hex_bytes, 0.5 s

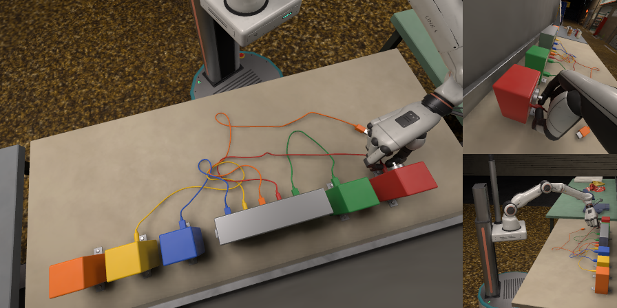R 415 659 179, 8 92 -39, -98 0 -22, 1, tips 24 50 155, 26 80 157, 9 63 89, -14 61 79, -32 59 72. Base. Camera 1510, -4 94 33, 100 4 0

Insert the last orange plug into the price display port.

800800800800800800E387FE7997FF7EE89E7FB7F37EF8B88037D78968117B186D800800800
